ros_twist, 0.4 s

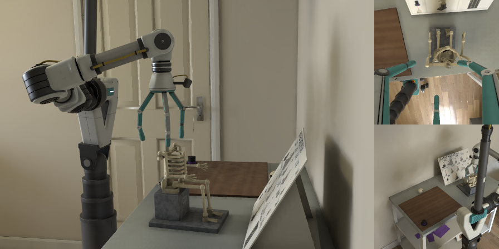R 471 -402 246, 0 0 -100, -52 -85 0, 127, tips 0 -70 200, 61 35 200, -61 35 200. Camera 897 -1583 485, -28 95 -16, 96 28 -3

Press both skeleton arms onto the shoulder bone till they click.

twist: {linear: {x: -0.027, y: -0.059, z: 0.001}, angular: {x: 0.00, y: 0.00, z: 0.00}}
gripper: {position: 0.128}
thumb: {thumb_x: 0.000, thumb_y: 0.000, thumb_z: 0.000}
index: {index_x: 0.000, index_y: 0.000, index_z: 0.000}
middle: {middle_x: 0.000, middle_y: 0.000, middle_z: 0.000}
